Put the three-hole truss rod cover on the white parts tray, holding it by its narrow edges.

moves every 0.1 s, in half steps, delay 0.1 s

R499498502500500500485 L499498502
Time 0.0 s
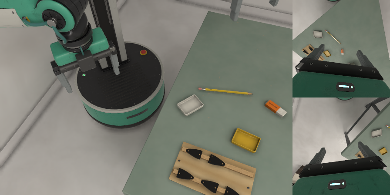C556 R458623348500600500591500542110e369581373 L560612391500600500591500541110e581571481

R512502499503510497500
R530510492509528491480
R552518482513544486500
R570524477514552484485
R580526475517556482500
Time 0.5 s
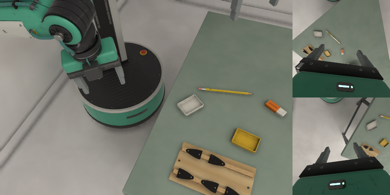C556 R467626345508599507598491518069e374584372 L560612391500600500591500541110e581571481

R581528473517560482486e556524497 L498498504
R580530471515560481500
R580530471515558481485
R579532472515558481500
R580532471515558481500
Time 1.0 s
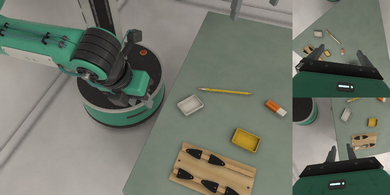C556 R492636336533594512586476455035e391594371 L560612391500600500591500541110e581571481

R578532470515558481500
R576534469515560481500e549530507
R574536468515560481500e550530510
R574538468515560481500e556534513
R572540467515558481500e559534516
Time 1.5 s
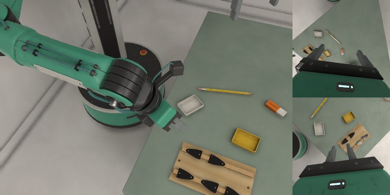C556 R512645328551586504549475416035e402600373 L560612391500600500591500541110e581571481

R571542466515558481500e561530519
R568544467515560481500
R567546469515560481500
R557544471515560481500
R547544475515560481500
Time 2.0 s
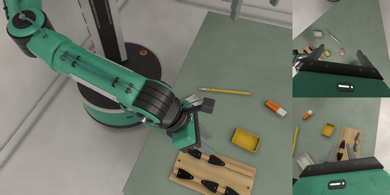C556 R532658318562577486492488401035e418608378 L560612391500600500591500541110e581571481

R531534481512550484500
R518524490508536488500
R507510494505522494500
R500502500
R497498503498502499500
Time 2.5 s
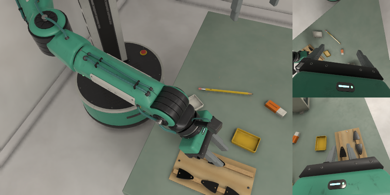C556 R539666314563572471457500410035e428613383 L560612391500600500591500541110e581571481

hold
R497496503
hold
R498508504
R501526503
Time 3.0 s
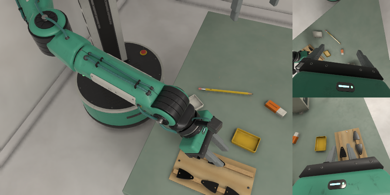C556 R539666314563572470457500410035e428613383 L560612391500600500591500541110e581571481

R501536503
R498534504
R497526503
R495518502500502500500
R496506505
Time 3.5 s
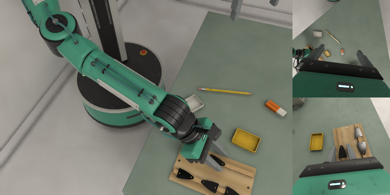C556 R540675314563572470457500410035e432619387 L560612391500600500591500541110e581571481

hold
hold
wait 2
R494498504500500500482
hold
R496496505
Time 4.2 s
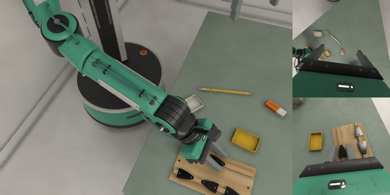C556 R540676314562572470457500410022e432619387 L560612391500600500591500541110e581571481

hold
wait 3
R496494505501498498500
R496484509501488498500
R492476518500478500500
R486468540500472500500e463490476
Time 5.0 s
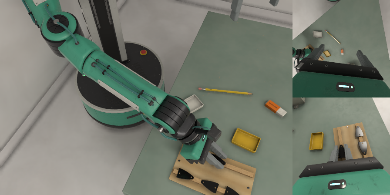C556 R540675314564572473460500408020e432619387 L560612391500600500591500541110e581571481

R481466560500468500500e440490468
R476470571500464500500e438498472
R476480577500462500500e446506479
R476486577501462498500e452508485
R476490577501464498500e461514489
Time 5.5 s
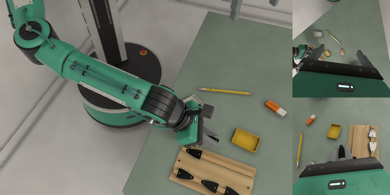C556 R535668332569572495494500400020e413617378 L560612391500600500591500541110e581571481

R475496579502464501500
R475498579502464501500
R476502577501462498500
R475506574500462500500
R477510569502464501500
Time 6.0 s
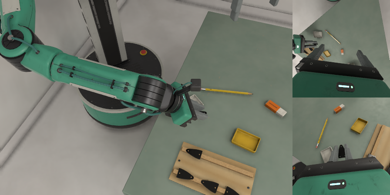C556 R529667351568572517524500403020e405621376 L560612391500600500591500541110e581571481

R477514560502466501500e500518504
R483516541502472501500e508512506
R491514524500480500500
R495508511500490500500
R497502503
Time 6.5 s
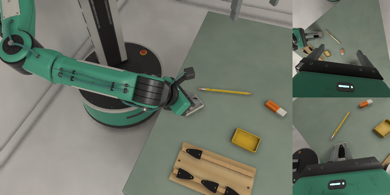C556 R525671364560572535550500414020e404625377 L560612391500600500591500541110e581571481

hold
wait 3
R497496501
R495496502
hold
hold
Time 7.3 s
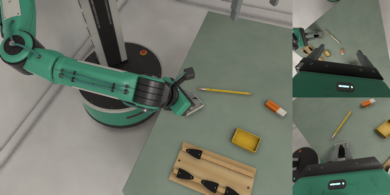C556 R525671364560572536551500414020e404625377 L560612391500600500591500541110e581571481

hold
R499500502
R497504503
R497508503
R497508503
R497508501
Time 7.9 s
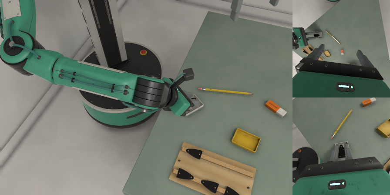C556 R524673364560572536551500414020e404626377 L560612391500600500591500541110e581571481

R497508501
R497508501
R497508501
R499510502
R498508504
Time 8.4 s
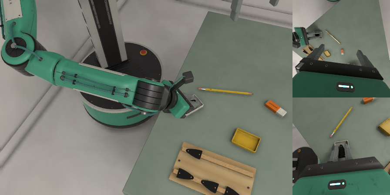C556 R524676364560572536551500414020e404628378 L560612391500600500591500541110e581571481

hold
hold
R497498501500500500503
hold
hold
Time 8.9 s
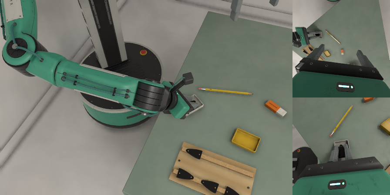C556 R524677364560572536551500414022e404628378 L560612391500600500591500541110e581571481

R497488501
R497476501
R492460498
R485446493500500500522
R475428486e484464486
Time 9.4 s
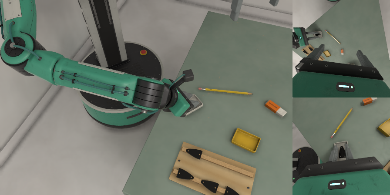C556 R524672364560572536551500414023e403626377 L560612391500600500591500541110e581571481

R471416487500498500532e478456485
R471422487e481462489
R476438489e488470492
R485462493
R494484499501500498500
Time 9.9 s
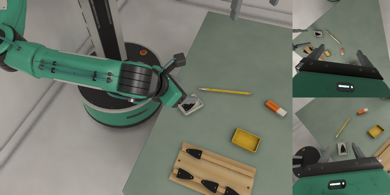C556 R517653360559572536552500414070e397616373 L560612391500600500591500541110e581571481

hold
hold
hold
hold
hold
